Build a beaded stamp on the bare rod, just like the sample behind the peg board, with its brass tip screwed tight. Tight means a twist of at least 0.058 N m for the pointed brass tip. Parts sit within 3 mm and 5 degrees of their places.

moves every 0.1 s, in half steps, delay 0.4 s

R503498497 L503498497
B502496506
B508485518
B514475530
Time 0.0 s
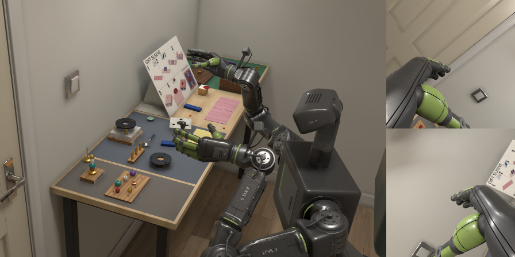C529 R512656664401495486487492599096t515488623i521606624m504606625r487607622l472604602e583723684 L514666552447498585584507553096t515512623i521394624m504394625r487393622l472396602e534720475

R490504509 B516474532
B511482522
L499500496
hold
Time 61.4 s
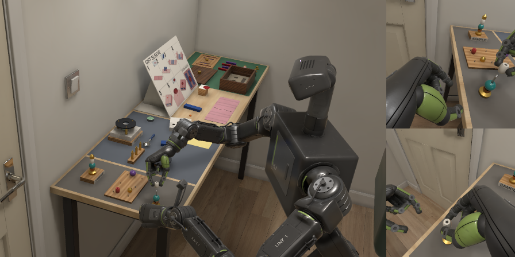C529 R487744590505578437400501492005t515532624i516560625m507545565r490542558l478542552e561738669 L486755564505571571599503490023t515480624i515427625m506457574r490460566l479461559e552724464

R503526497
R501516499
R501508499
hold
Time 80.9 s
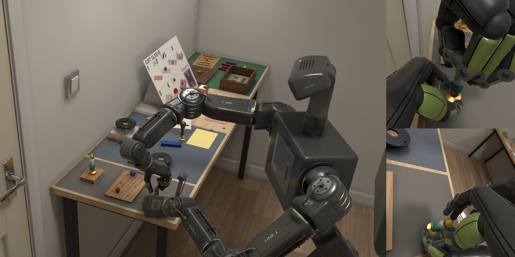C529 R487746587500600500577499564024t515527624i524567626m506567625r490540566l478539560e512682626 L486764587505571571599504490013t517473624i515433625m506455563r490457556l478458551e548734484

R504500499t500503500i500495499m500497500
R506500497500502500500t500505500i500493499m500496500
R506500497500504500500m500496500
Rt500504500i499496500m500496500
R503498500499504501500t500504500i499501500m500496500
R501498499499504501500t500499500m500496500
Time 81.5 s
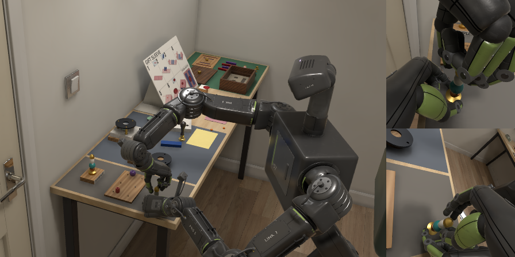C529 R487747587500600501577499563021t515529624i524564625m506565625r490540566l478539560e512682626 L486764587505571571599504490013t517473624i515433625m506455563r490457556l478458551e548734484

R501498499500506500500t500499500i500501500m500495500
R503498500500510500500t500504499i500498500m500499499
R503498500500524500500t500509497i500496499m500498498r500500498l501501498e501500504
R501498501500542500500t500508498r500500497
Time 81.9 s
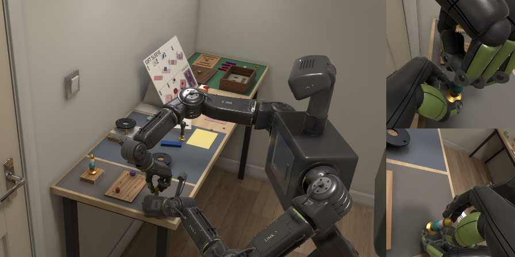C529 R487747587500600500579500561014t515532625i523562625m506560625r490540566l478539560e512682626 L486764587505571571599504490013t517473624i515433625m506455563r490457556l478458551e548734484

R501498501501564499500t501506499l501500497
R501498501501584499500t501506499m500496499r500500497l500500497e507514534
R501498501500596500500t502507498i499497499r500500497
R503498503500604500500t502509497i499496499m499495498r500500497l501500498e518502570 Le500502500
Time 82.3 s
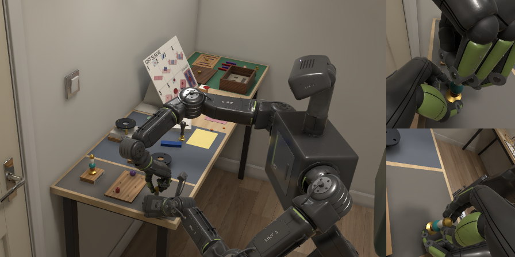C529 R487747587500600500589500545012t515534624i524560625m507560625r490540565l479539558e512683628 L486764587505570571599504490013t517473624i515433625m506455563r490457556l478458551e548734484

R503498503500606500500t502510497r500500497l501501498
R503496503500604500500t502511497i499495499m499495498l501501498e533498587
R504496502500604500500t502510497m500495498r500501497l500500498
R503496500499606501500i499494498l500500498e548484586
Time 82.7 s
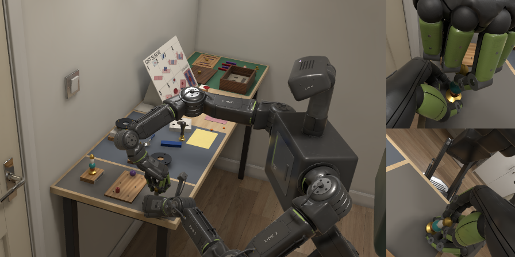C529 R487747587500600500597500477012t515534624i524560625m506560625r490540561l479539555e515685639 L486764587505570571599504490013t517473624i515434625m506455563r490457556l478458551e548735484

R504496499499604501500 Le497502500
R504496499500604500500
R503494497499592501500r499501499l500501499
R504496496499578501500 Lt499491498i502510498
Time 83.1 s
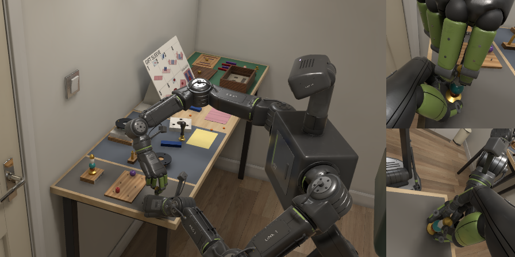C529 R487747588500600501560500420010t515535624i524561625m506559625r490541558l479540553e520684653 L486764587505571571599504490014t517473624i515434625m506455563r490457556l478458551e548734484

R504494496499570501500 Lt498490498i502511498
R504494496500560500500r500501499l500501499
R506494495499554499500e506460495
R506494495499550499500e504482499 Li501511497
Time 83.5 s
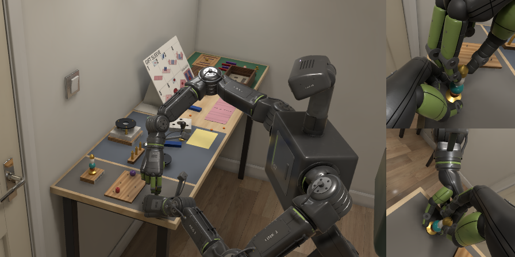C529 R488748588500600501484501401010t515534624i524560625m506559625r490542557l479541551e532676669 L486764587505570571599503490014t517473624i515434625m506455563r490457556l478458551e548734484

R506496495499550499500e501506501
R504496496501558499500e499534511
R503496497501566499500e494550508
R499498499500572500500e485554495
